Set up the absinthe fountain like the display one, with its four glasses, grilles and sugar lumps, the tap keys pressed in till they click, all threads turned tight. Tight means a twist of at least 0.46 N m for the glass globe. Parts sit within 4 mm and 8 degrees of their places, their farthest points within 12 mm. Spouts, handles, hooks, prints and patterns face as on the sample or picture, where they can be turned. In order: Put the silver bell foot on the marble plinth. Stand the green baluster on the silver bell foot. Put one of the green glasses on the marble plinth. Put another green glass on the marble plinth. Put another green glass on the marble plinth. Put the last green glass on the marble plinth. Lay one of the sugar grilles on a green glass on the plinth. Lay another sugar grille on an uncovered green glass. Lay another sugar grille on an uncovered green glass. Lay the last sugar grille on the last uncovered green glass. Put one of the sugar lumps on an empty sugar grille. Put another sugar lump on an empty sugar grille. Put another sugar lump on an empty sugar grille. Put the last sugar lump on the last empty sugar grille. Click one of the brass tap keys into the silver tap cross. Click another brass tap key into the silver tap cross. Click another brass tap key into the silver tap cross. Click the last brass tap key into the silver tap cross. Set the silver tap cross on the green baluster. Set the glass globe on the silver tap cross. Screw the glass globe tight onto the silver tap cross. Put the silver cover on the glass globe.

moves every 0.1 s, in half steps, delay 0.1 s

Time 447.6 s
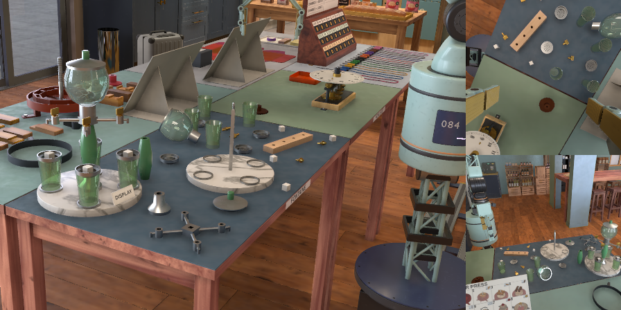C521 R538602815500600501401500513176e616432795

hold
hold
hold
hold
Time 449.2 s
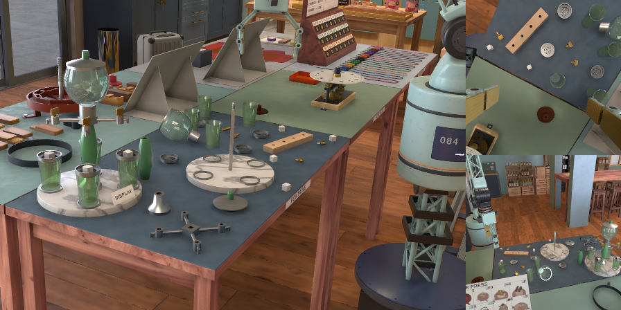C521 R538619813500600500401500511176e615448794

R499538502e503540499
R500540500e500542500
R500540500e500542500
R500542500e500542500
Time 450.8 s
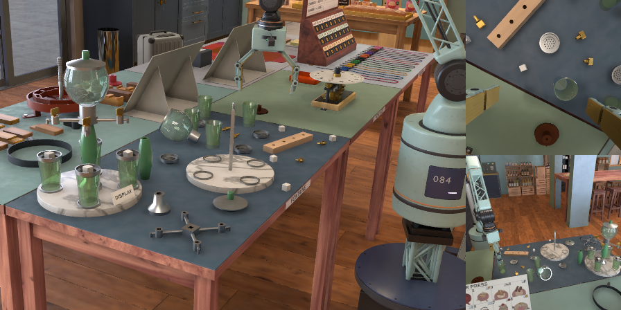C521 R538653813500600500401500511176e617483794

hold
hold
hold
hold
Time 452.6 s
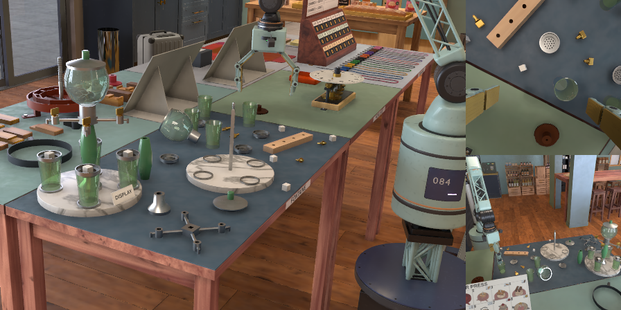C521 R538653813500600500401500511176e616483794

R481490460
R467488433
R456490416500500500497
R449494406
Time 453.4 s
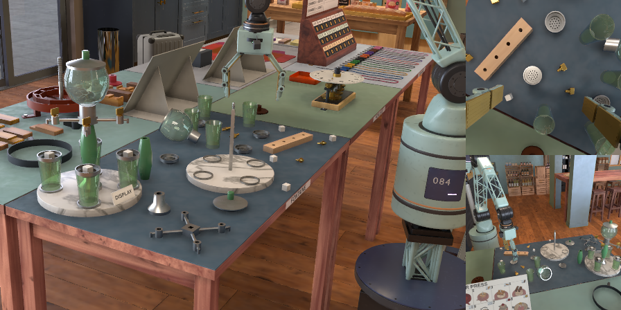C521 R523651785501600501401501512164e609486780

R451500402494500504487
R451502402494500504500
R452502400494500502486
R455500402492500501500
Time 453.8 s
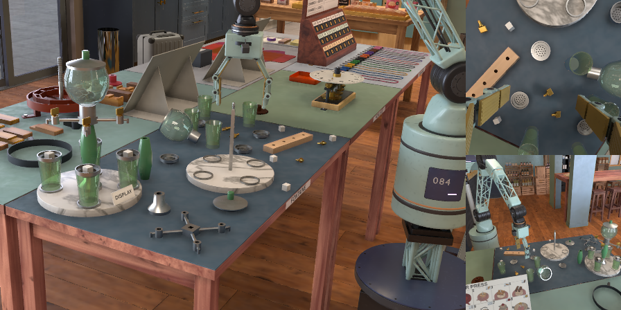C521 R513650764500600500401500512142e603490770

R454502400492500501486
R456500400
R454502398494500504487
R456502400494500504500
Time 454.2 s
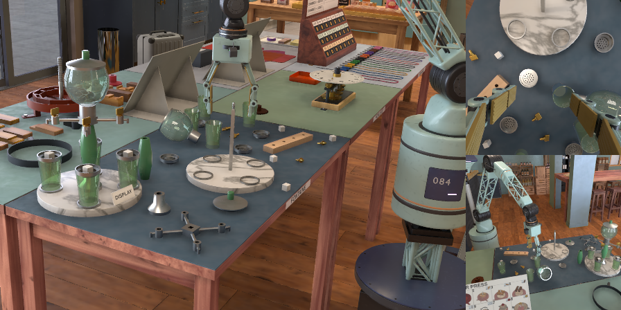C521 R504650743501600497401501512119e597496760

R456502400494500504487
R456502398494500504500
R458502398494500504487
R458502398494500504500
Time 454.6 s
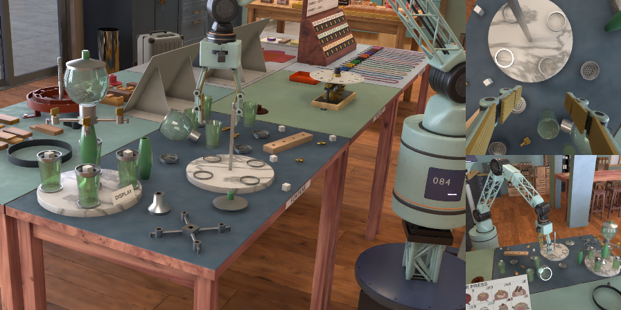C521 R494650722500600495401501512097e591502749

R460502399494500502487
R460502399492500501500
R460502399492500503486
R460502399
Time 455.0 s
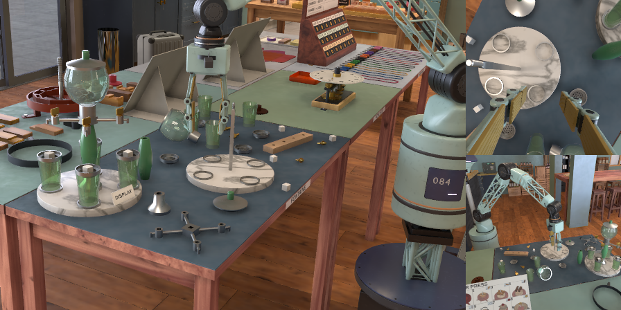C521 R485651698500600492401501512073e583513736

R460502397494500504495
R462504397
R462502397494500504500
R464502395494500504500
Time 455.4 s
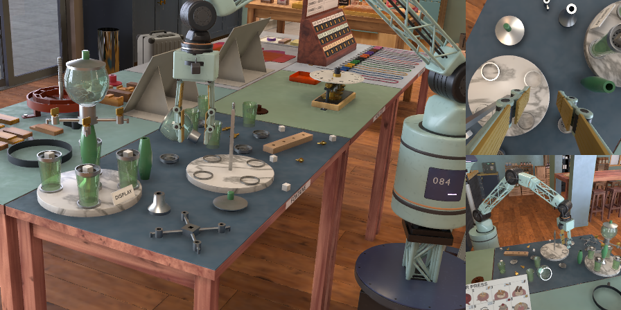C521 R478651679500600491401501512062e579521727

R464504397494500504500
R464504397
R464506397494500502500
R466506395
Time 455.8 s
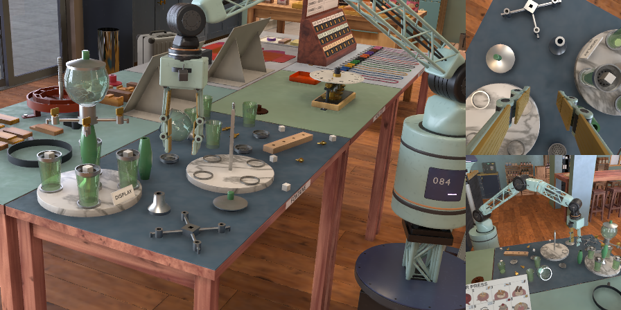C521 R470651654499599489401501512062e572540712

R468506397
R471506406496500504500
R473508414
R476510426
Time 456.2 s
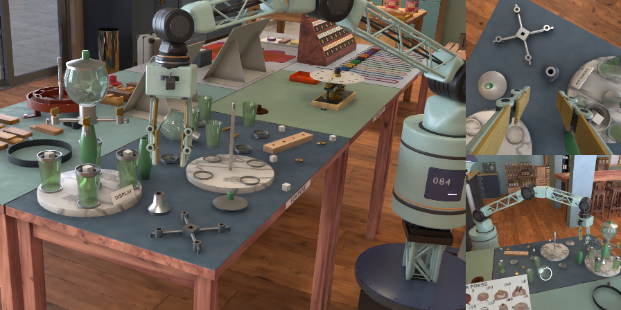C521 R465651635500599488401501512062e568556703

R481514440
R487512463
R492510479
hold
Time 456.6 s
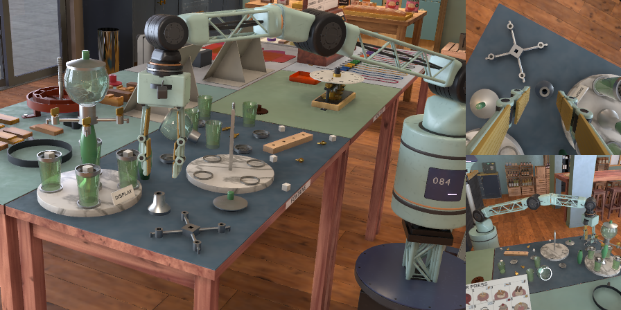C521 R461654622499599487401500512062e563578694

hold
hold
hold
hold
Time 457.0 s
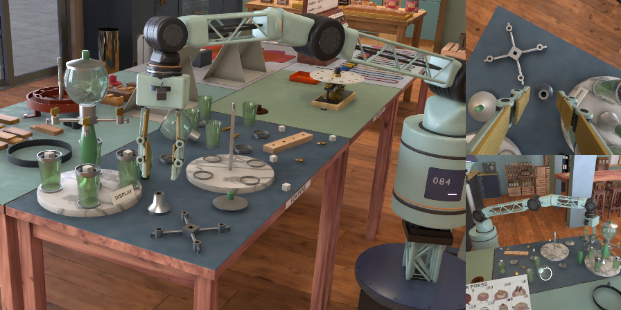C521 R461654622498599486401500512062e563578694

R500500500
R500502500
R500516502
R498532504
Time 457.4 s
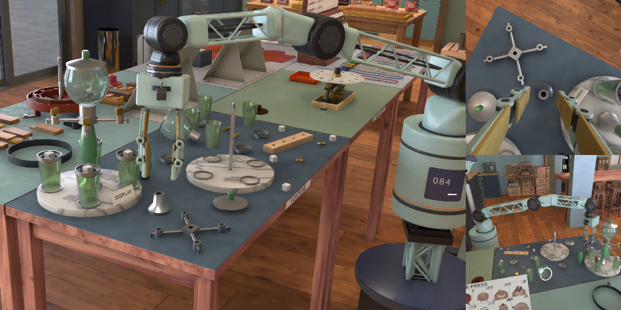C521 R461654622498599486401500512062e563578694

R498544504
R498546504
R498542502
R498536500
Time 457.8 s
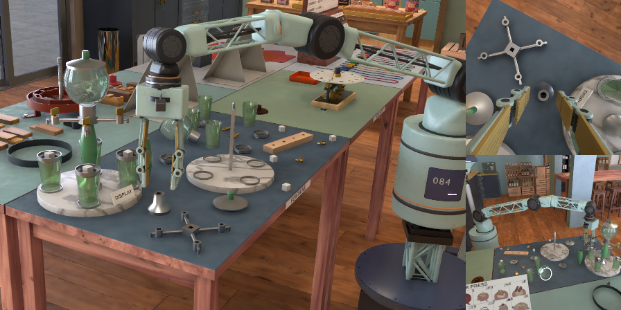C521 R460662623499599486401500512062e563577695

R500532500
R500526500
R500514500
hold
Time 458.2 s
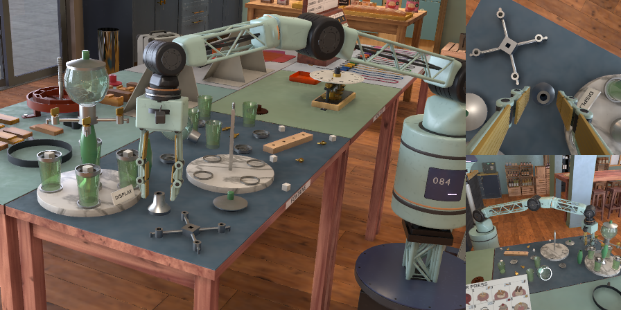C521 R460670623499599486401500512062e563578695

hold
hold
hold
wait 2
R498500502
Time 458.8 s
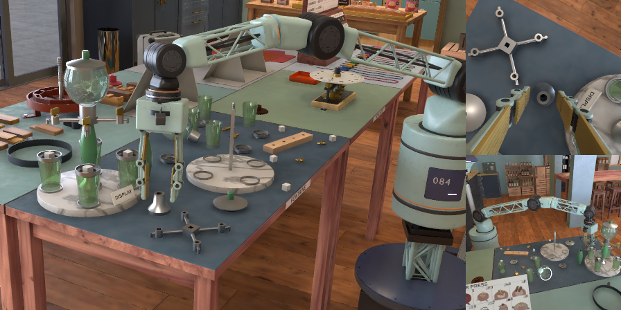C521 R460670623498599486401500512062e563578695

hold
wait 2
R500500500500500500465
hold
hold
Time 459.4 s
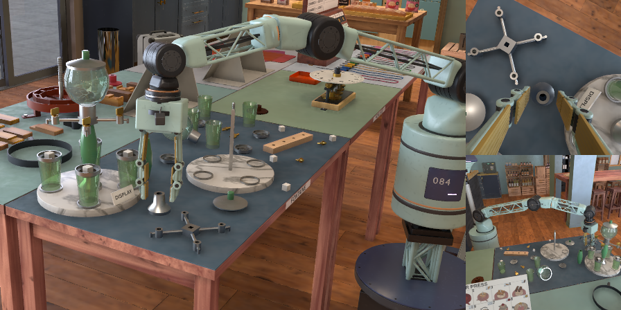C521 R460670623498599486401500512062e563578695

hold
hold
hold
hold
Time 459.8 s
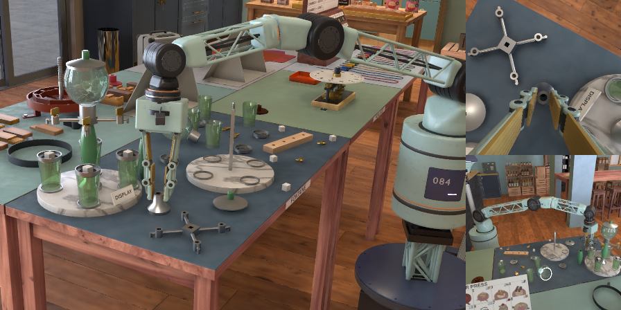C521 R460670623498599486401500512029e563578695

hold
R502478502
R508456507
R518432521
R527426534
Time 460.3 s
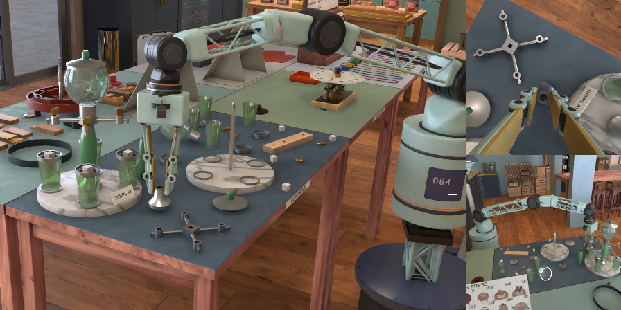C521 R462663625498599486401500512029e565570697

R534418547
R540414553
R546416560
R547414562
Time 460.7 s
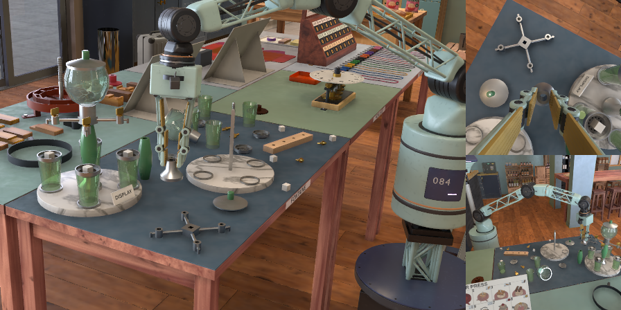C521 R469648634497599486401499512029e571550703

R549418564
R549422566
R551426568
R551428570
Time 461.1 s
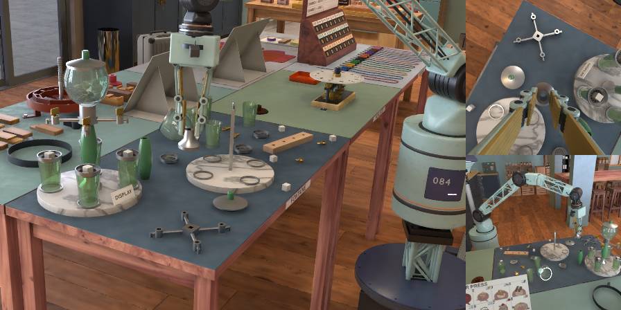C521 R479631648497599485401499512029e582526713

R552432574
R554436576
R556442579
R556446583
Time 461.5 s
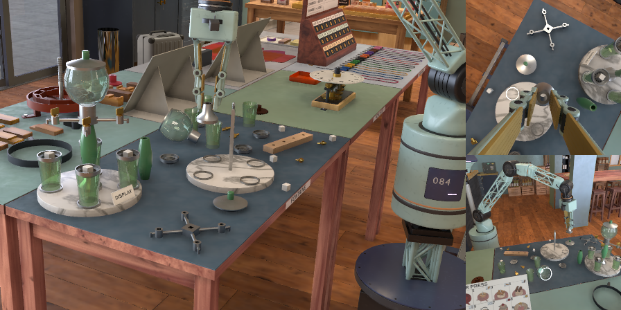C521 R492616666497599485401498512029e598503728

R558456585
R558464585
R548478574
R536494557
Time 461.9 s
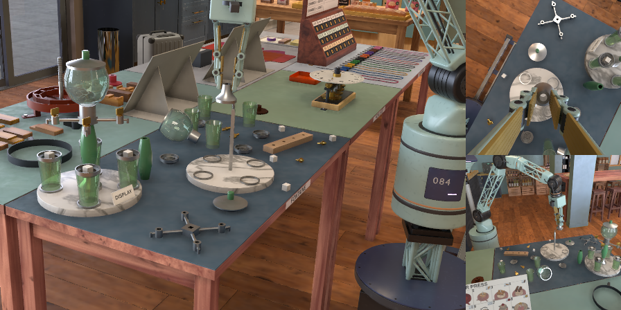C521 R504608683496599485401498512029e611490739

R521506536
R509508517
hold
R498504500
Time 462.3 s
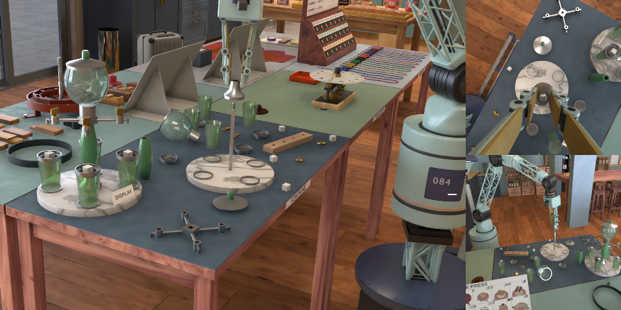C521 R507609688498599486401499512029e613488741

hold
hold
R500508502
R500516504
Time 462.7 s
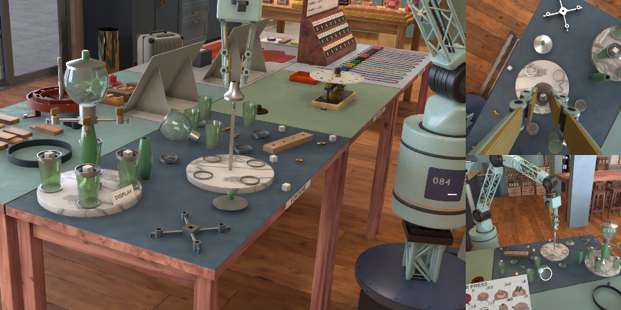C521 R507610688498599486401500512029e612488741

R500522504
R500522502
R500524502
R500526500
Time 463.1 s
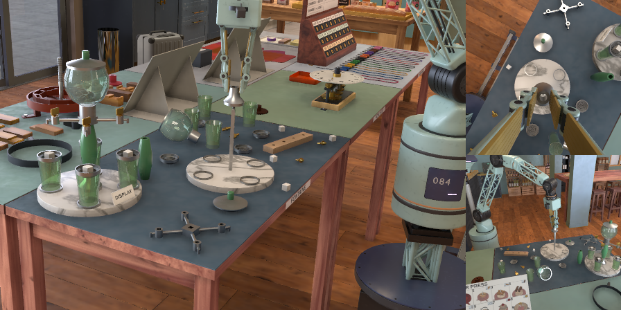C521 R507615688498599486401500512029e610489741

R500538500
R500554500
R500570500500500500497
R500574500
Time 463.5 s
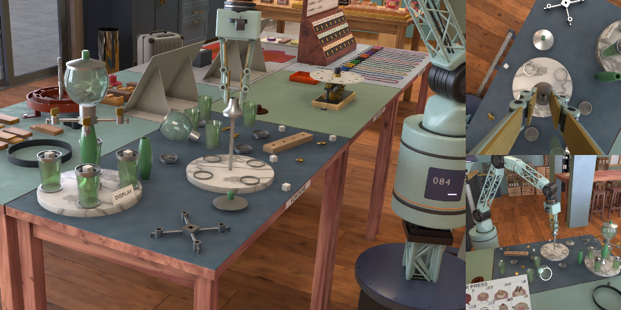C521 R507624688498599486401500512029e608491740

R500572502
R502574502
R500576502
R500574502
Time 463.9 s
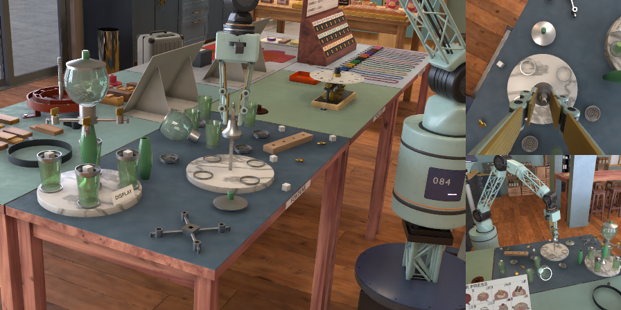C521 R507640688498599486401500512028e603495738

R500572502
R502574502
R500564500
R500554500
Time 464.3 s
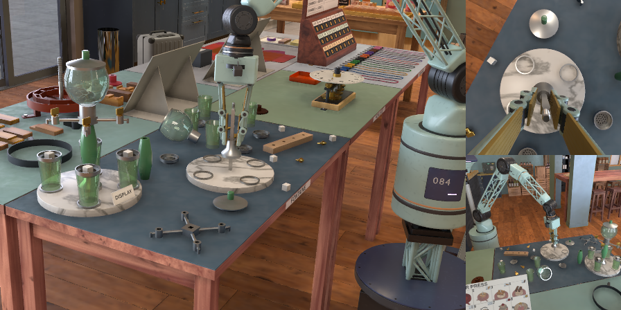C521 R507657688498599486401500512028e595502735

R500536500
R502524500
hold
R500502500
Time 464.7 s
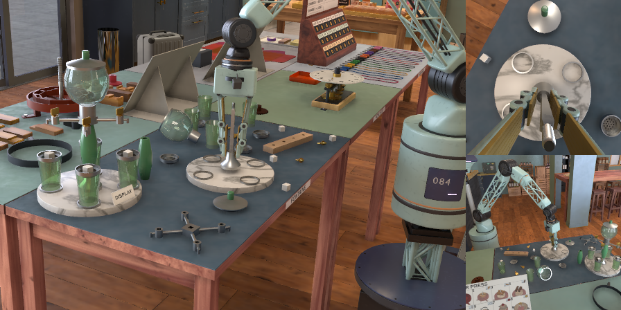C521 R507663688498599486401500512028e593505734

hold
hold
R500498500500500500530
hold
hold
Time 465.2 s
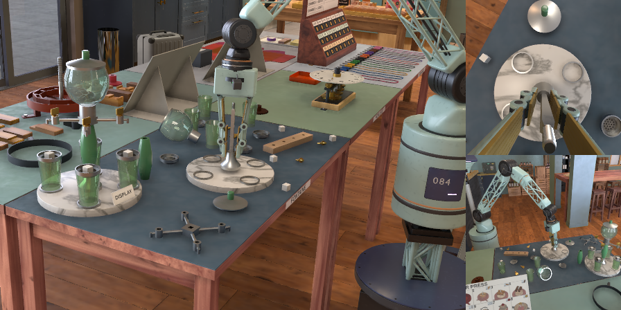C521 R507663688498599486401500512030e593505734

hold
hold
hold
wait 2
R497486488
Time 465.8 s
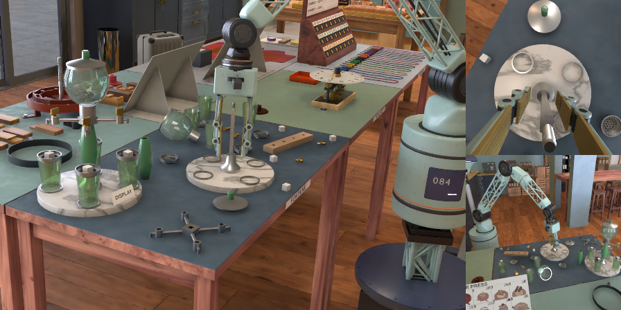C521 R507663688498599486401500512058e593505734

R492472469
R483466438502504498500
R473472412504508498504
R460478399504514498500
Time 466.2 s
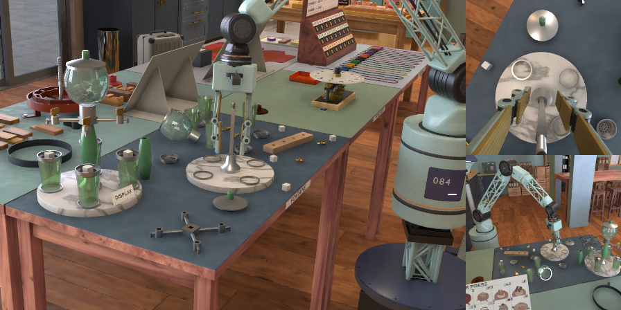C521 R505658682499599486401500513058e594505731

R452478400504520498507
R437478407504522498500
R426476418504522498500
R412474439502522498500
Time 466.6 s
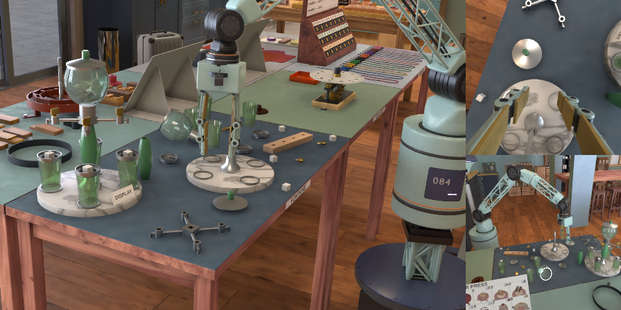C521 R493652659500600492404502527065e586520715

R403474462502522500505
R396474490502522500500
R397476512504522502500
R399480536504520502500
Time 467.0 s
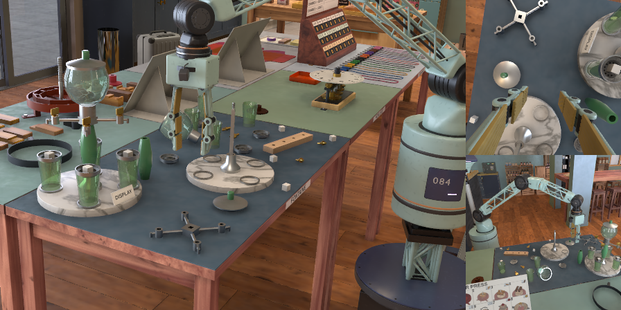C521 R473646653501600496409503542070e573540710

R406484549504520502500
R415490558502518502500
R427492561502516502503
R437494563504514502500
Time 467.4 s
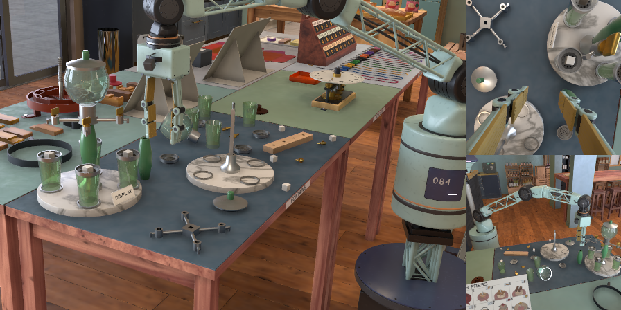C521 R457642661501600498415502553070e563555713

R448500556
R458506547502504500500
R476508530
R487510515
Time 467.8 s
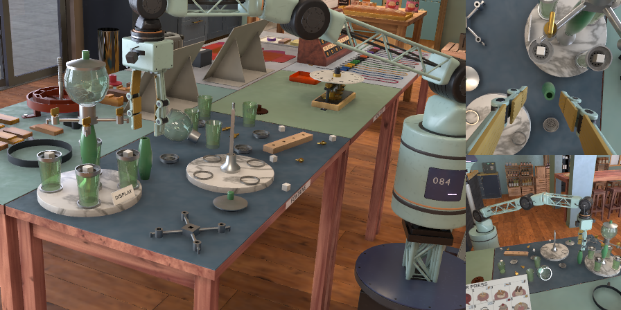C521 R446641673500600499419501559073e554571717

hold
R498502502
hold
hold
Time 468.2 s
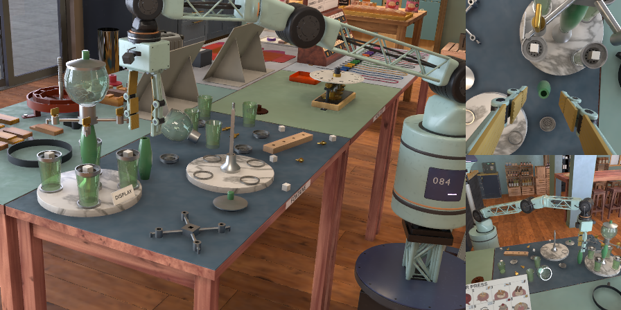C521 R444642674501600500419501559073e553574718

R500520502
R500538504500500502500
R500552502
R500550500
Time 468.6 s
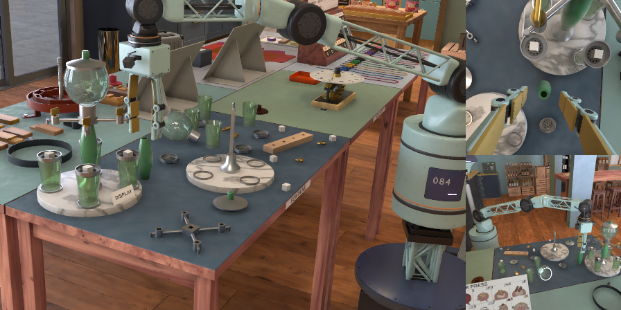C521 R444648675500600500419500559073e554570718

R498552500
R500546500
R498540500
R498538500
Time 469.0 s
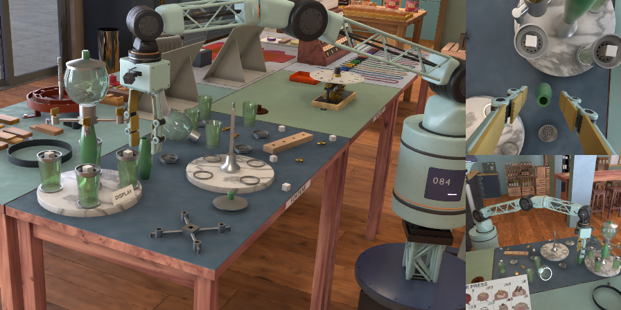C521 R444658675500600500419500559073e554570718

R500534500
R500528500
R500516500
hold
